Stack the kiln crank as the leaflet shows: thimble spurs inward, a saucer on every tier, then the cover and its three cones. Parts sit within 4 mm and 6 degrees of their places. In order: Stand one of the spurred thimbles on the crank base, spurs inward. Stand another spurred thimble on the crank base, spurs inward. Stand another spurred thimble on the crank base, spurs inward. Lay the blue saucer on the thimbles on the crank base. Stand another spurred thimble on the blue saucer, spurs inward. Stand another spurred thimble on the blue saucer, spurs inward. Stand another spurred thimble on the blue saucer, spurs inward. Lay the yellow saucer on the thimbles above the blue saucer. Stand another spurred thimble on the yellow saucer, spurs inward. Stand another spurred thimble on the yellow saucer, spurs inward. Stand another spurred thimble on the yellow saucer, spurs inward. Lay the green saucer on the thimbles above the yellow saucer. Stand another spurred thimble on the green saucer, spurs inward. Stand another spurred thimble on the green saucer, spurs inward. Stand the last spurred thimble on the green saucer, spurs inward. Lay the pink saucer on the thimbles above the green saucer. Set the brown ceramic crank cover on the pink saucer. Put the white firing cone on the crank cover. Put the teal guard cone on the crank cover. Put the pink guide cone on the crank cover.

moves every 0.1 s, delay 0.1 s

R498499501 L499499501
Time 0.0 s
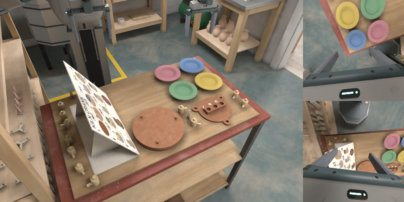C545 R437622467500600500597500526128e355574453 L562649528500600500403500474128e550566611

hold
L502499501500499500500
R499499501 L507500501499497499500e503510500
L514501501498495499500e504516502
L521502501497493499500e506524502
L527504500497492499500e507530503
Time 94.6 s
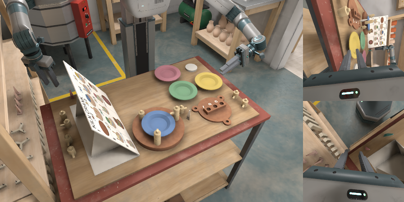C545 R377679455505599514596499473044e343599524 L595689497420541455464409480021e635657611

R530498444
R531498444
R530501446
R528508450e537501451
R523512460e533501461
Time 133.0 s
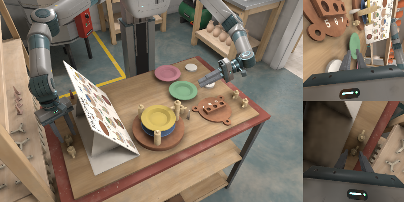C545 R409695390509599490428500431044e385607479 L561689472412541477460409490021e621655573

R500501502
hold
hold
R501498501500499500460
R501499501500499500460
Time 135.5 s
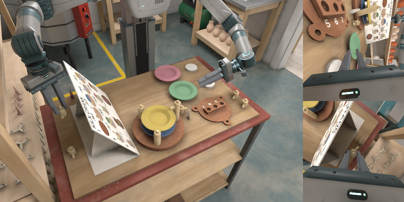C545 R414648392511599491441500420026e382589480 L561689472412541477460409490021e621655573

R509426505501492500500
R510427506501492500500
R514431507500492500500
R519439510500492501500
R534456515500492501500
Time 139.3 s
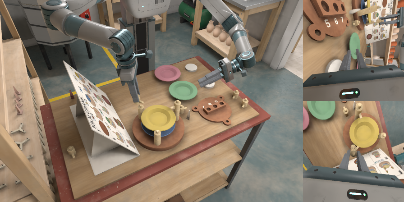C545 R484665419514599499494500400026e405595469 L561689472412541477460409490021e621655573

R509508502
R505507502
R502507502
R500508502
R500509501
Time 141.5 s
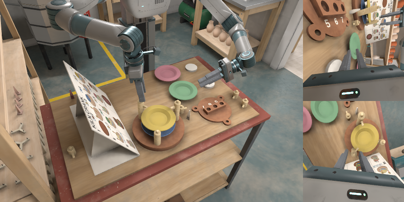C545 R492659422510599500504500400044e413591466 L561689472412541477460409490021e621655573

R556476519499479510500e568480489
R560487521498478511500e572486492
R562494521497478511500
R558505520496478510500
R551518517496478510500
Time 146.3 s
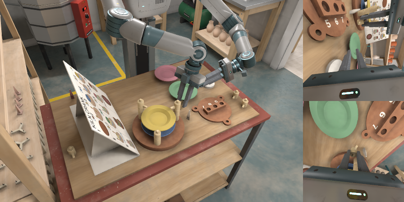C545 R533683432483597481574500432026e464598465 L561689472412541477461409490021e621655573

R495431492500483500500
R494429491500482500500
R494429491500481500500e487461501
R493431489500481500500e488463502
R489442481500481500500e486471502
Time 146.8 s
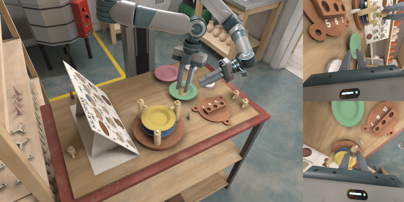C545 R531656428488597477588500453026e457582465 L561689472412541477461409490021e621655573

R482456471500481500500e484480501
R474473458500482501500e481492500
R469486449500481500500
R465494443499481500500
R463498441499481500500
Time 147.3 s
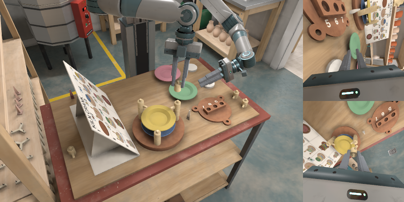C545 R522644412494597476597500478026e448578465 L561689472412541477461409490021e621655573

R463498440499481500500
R464500442499481500500
R468511448499481500500
R472525456498481500500
R479541466498482500500
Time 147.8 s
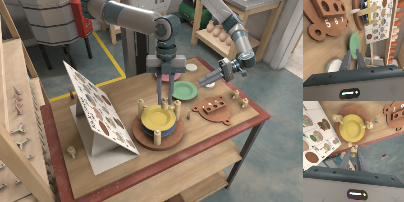C545 R509647389501597475600500504026e444583464 L561689472412541477460409490021e621655573

R484550475498483500500
R489544484499486500500
R493530491499491500500
R497516496499495500500
R498508499499497500500
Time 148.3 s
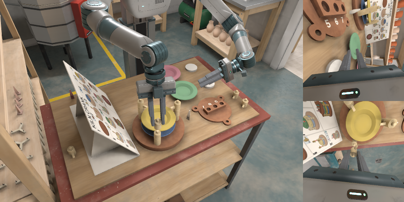C545 R505663382506597475598500521026e443593463 L561690472412541477460409490021e621655573

R499504500
R499502501
hold
hold
R500499502
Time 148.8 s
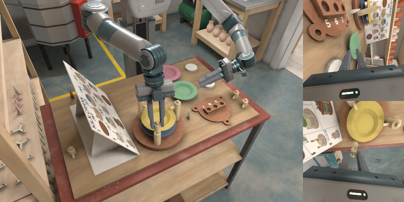C545 R504664381506596474597500523026e443594463 L561689472412541477460409490021e621655573

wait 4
R500498502
hold
hold
R501501505500499501500
R502504507
R502507509
R500508508
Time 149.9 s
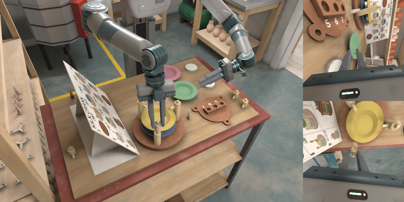C545 R505665383505596474597501524026e443594463 L561689472412541477460409490021e621655573

R499508506501500500500
R499508504
R500508503
R501509502
R501509502
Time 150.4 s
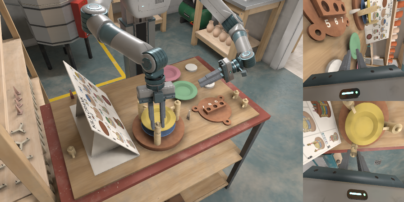C545 R505669384505597475597501524026e442596463 L561689472412541477460409490021e621655573

R500508501
hold
hold
hold
R500499502
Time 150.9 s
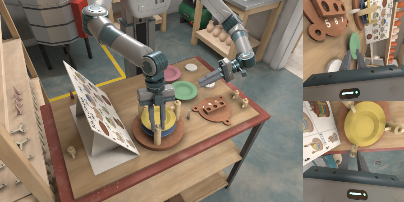C545 R505672384505597475597501524026e443597463 L561689472412541477460409490021e621655573

hold
hold
R500499502500500500518
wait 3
R499494502 L499501502
R499485502 L499507502
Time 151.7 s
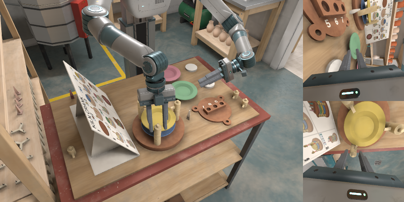C545 R505672384505597475597501524044e443597463 L561689472412541477460409490021e621655573

R495471502 L498512501
R488458504 L495516500
R479447506 L491514499
R470441508 L486511498
R463439509 L483506497
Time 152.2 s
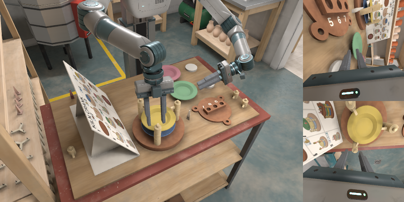C545 R501658385505597475597501524044e436589463 L559695472411541477461409490021e619658572

R459440510 L483502497
R453449511 L487500498
R445463513 L492499499
R437478515e446490513 L496499500500500500479
R431488516 L497499501
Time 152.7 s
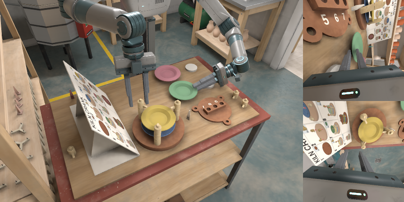C545 R483638388505597475597501524044e416580467 L554696471412541478460409490021e617659571

R429492516 L498499501
R428493517
R428490516
R429486516
R438484515
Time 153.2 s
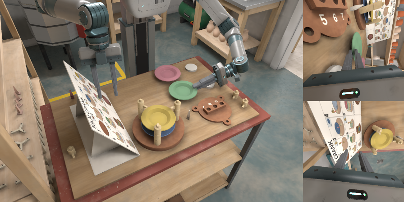C545 R455635394506597475597501524044e392581476 L554695471411539477462408490010e616659571

R453485512
R471490508
R486494505
hold
R499498502500500500500
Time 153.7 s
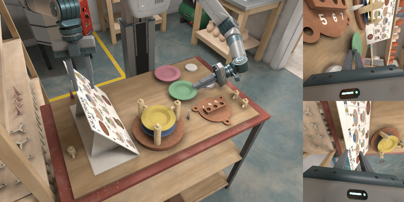C545 R439631397506597475597500524044e383581481 L553695471411539477462408490010e616659571

hold
hold
L500494501499500503500
L500485501498500508500
L500476501497500514500e495506500
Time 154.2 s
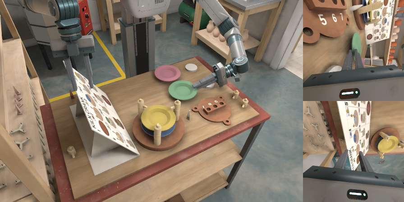C545 R439631398506597475597500524044e383581481 L553693470409535477466407491009e615660571

L500468501496499518500e494508501
L499460497495497517500
L496452492495494514500
R500498502 L490443485496491510500
L486439480498488506500
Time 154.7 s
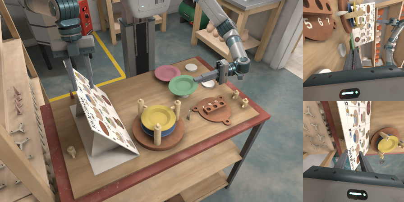C545 R439631397506597475597500524044e383581481 L552678468406515471486401496005e615663573

L484436477498486504500e509491501
L483435476498486504500
L481441473498486504500
L477449469498486504500
L471464462498485503500
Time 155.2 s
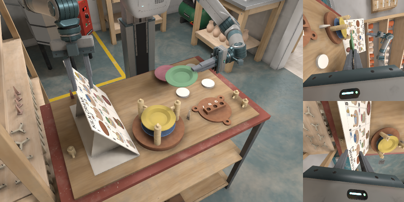C545 R439630397506597475597500524044e383581481 L544655457413511453490401495005e618659572

L465479455498485503500
L461489450498485503500e473498467
L459495447498486503500e467498463
L459502448498485502500e465498464
L460509449498485502500e460501465
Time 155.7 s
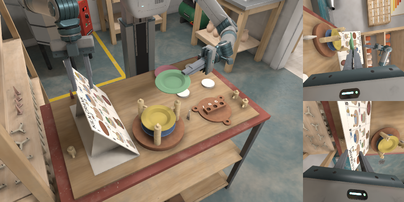C545 R439631397506597475597500524044e383581481 L529650437424507436495400495005e609657560

L462518452498485502500e455506469
L466524456498486502500e452510473
L474523467498489501500e459510480
L483517479
L491510489499496500500
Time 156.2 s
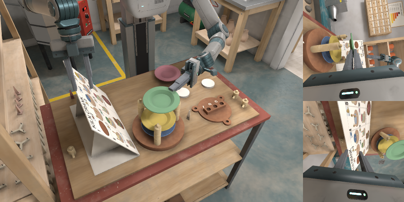C545 R439631397506597475597500524044e383581481 L517658420435504424497400497005e594659550

L496505495
hold
L498500500500499501500
L499499501
hold
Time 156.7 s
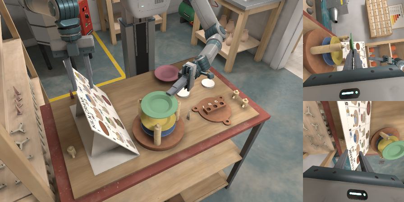C545 R439631397506597475597500524044e383581481 L516660418437504423498400497005e591660549

hold
L500497502499500500500
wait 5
L501496504
hold
hold
L500497503
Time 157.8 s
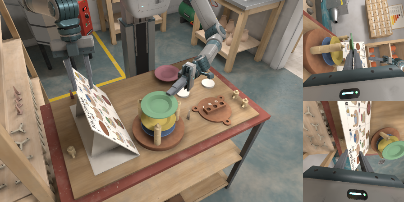C545 R439631397506597475597500524044e383581481 L516659418437504422497400497005e592660550

hold
hold
L499501503499500501500
L498505503
L498511503
L499514503499499501500
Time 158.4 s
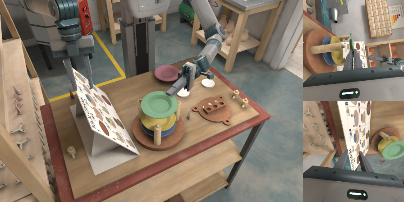C545 R439631397506597475597500524044e383581481 L515661419437504423498400497005e590662550

L499517503
L500518502
L500516502
L500514502
L500510502
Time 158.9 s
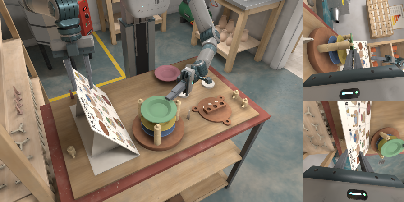C545 R439631397506597475597500524044e383581481 L515668419437503422498400497005e584668553

L500507502500500500510
hold
hold
hold
hold
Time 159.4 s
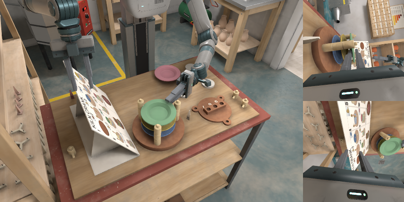C545 R439631397506597475597500524044e383581481 L515671419437503422498400497015e582669553

L500500502500500499500
L500501501
L500501501501500499500
L500501501
hold
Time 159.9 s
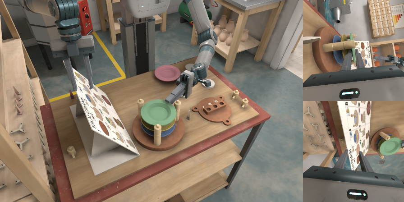C545 R439631397506597475597500524044e383581481 L515671419437504422497400497015e583669553

L501500502
hold
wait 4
L500499501
hold
hold
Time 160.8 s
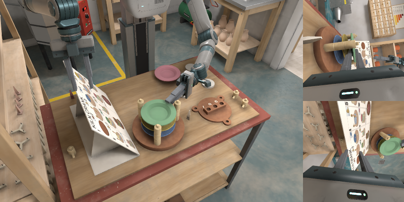C545 R439631397506597475597500524044e383581481 L515672418437505422497400496015e582669553

hold
R493491495 L503498505
R484482486 L507497509
R474472476 L511496514500500499500
R467465471500502500500 L514493519
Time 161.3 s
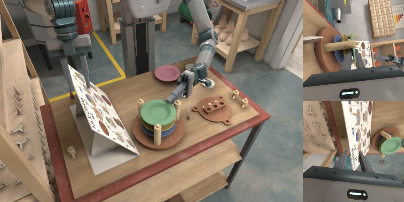C545 R435627393506597475597500524044e385580480 L517672420438505422497400496015e585669554

R467462476502510501500 L515487526e537490513
R471462485504518501500 L515482533
R479468495505523501500 L511483536
R485474501505523501500 L507487536
R489480505504521501500 L502490535e538476509
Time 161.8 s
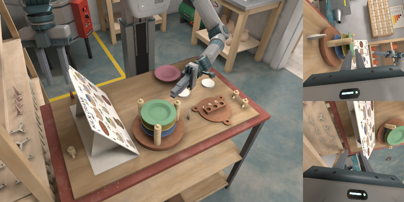C545 R424613387501598480600499503044e393573477 L522667431438505422496400496015e603662560

R490483506504520501500 L500490535e523495516
R486486509505525500500 L499492543e507524533
R480489513507531499500 L500494555e498544549
R477497516509537497500 L503496563e499543557
R478505516509540496500 L505497567e502537559
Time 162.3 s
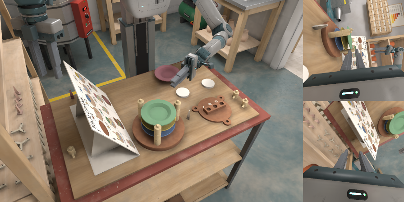C545 R417609390496599489594500466044e398569476 L523665449438506422496400495015e607671575

R483516514509541495500 L504501567e504529558
R490526510508542494500 L503505566e506523557
R495532507508542493500 L502507555e506515548
R498535505507542493500 L501506541e506509535
R500536505506541492500 L500503525e505503519
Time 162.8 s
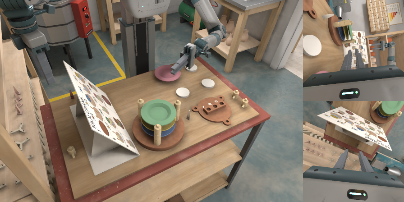C545 R413619393502600502560500420044e399574474 L524667472438506422496400496015e608681597

R500536504504541491500 Le504500508
R500536503503542490500
R500535502502542490500e474521510
R501535502501542489500e469521513 L500499502
R501535502500542489500
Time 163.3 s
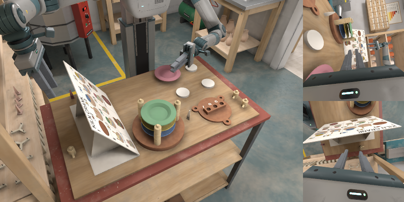C545 R413634393516599501506500400044e390582476 L524668475438505422496400496015e609682600

R500535501498542489500
R499535500497542489500
R499534499496541489500
R499534499495541490500
R500537495495536491500
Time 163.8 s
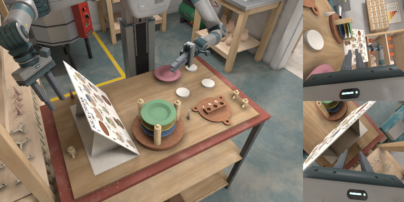C545 R412649393526595485450500413044e374591486 L524668475437505422496400496015e609681600

R501541489495530493500
R504547480496520495500
R507553472
R509557467
R509558466e544523468
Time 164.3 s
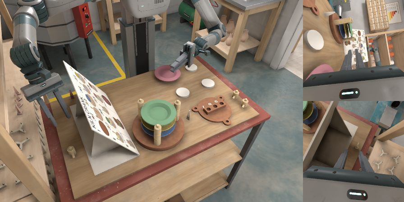C545 R414668384526593474428501430044e375599485 L524668475438505422496400496015e609681600

R507549472
R505534481
R503519489
R501509494
R501504498
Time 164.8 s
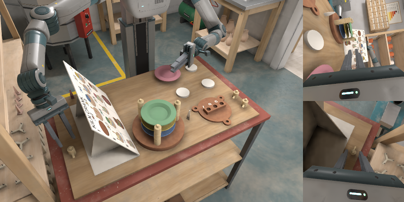C545 R416683376527593473428500430044e386605478 L524668475437505422496400496015e609682600

R501501499
R501500500
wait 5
R501498502 L501500501
hold
hold
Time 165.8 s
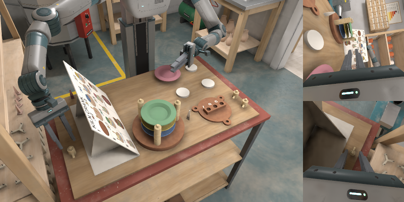C545 R416684375526593473428500430044e387605477 L524668475437505422496400496015e609681600

hold
R502507503 L500499501
R502517503
R502525503
R501527502500501501500
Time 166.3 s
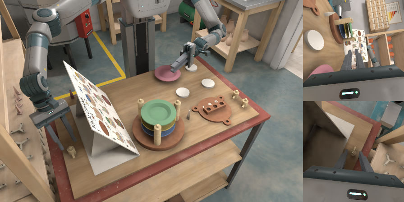C545 R417688375526593473428500430044e388607477 L524668475437505422496400496015e609681599

R501522502
R500516502
R500509502500500500500
hold
R501501501
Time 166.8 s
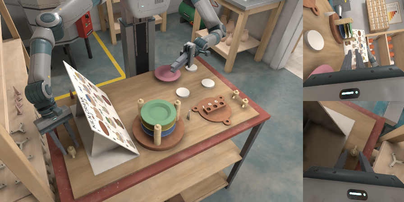C545 R416695376526593473428500431044e390611476 L524668475437505422496400496015e609681599

hold
hold
R501498502500500500460
R500498502500500500460
R500499502500500500460
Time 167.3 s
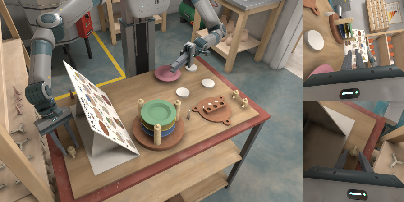C545 R417695376526593473428500431027e390611476 L524668475437505422496400496015e609681599

R500499502499500500490
R501499502499500500490
R501499502500500500490
hold
hold
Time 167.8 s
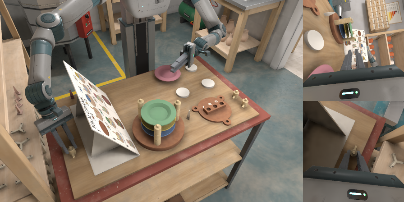C545 R416696376526593473428500431026e390611476 L524668475437505422496400496015e609681599

hold
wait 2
R501490502
R501480502
R502464502499499500500
R504451504500498500500
